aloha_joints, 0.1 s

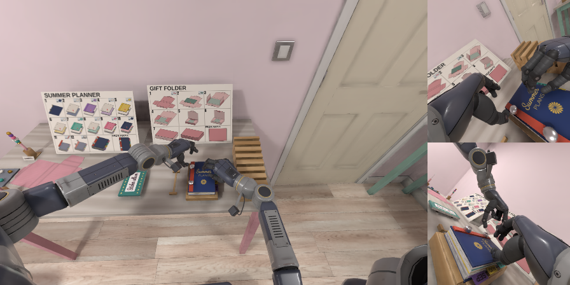R joints -39 6 39 82 87 -45 -93, 538 -19 77, 55 55 -64, 45 45 77, 24, tips 15 28 124, 24 66 126, 6 66 125, -10 40 66, -21 39 60. L joints 40 69 -100 80 64 -21 13, 600 54 97, 20 -27 -94, -76 57 -33, 46, tips 17 -16 123, 18 -87 129, 5 -68 119, -10 -40 66, -22 -39 59. Torso joints 599. Base. Camera 114 -6 664, 71 -6 -70, -8 -100 0
[0.698, 1.199, -1.749, 1.401, 1.122, -0.361, 0.228, 0.48, 0.017, -0.016, 0.123, 0.018, -0.087, 0.129, 0.005, -0.068, 0.119, -0.010, -0.040, 0.066, -0.022, -0.039, 0.059, -0.677, 0.098, 0.687, 1.435, 1.511, -0.792, -1.619, 0.25, 0.015, 0.028, 0.124, 0.024, 0.066, 0.126, 0.006, 0.066, 0.125, -0.010, 0.040, 0.066, -0.021, 0.039, 0.060, 0.599, 0.000, 0.000, 0.000]

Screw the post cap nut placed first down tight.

[0.696, 1.201, -1.749, 1.399, 1.125, -0.360, 0.227, 1.00, 0.015, 0.010, 0.123, 0.024, -0.103, 0.125, 0.006, -0.104, 0.125, -0.010, -0.040, 0.067, -0.022, -0.039, 0.059, -0.677, 0.098, 0.688, 1.425, 1.511, -0.790, -1.625, 0.37, 0.013, 0.015, 0.125, 0.024, 0.066, 0.125, 0.006, 0.066, 0.125, -0.010, 0.040, 0.065, -0.021, 0.039, 0.060, 0.599, 0.000, 0.000, 0.001]
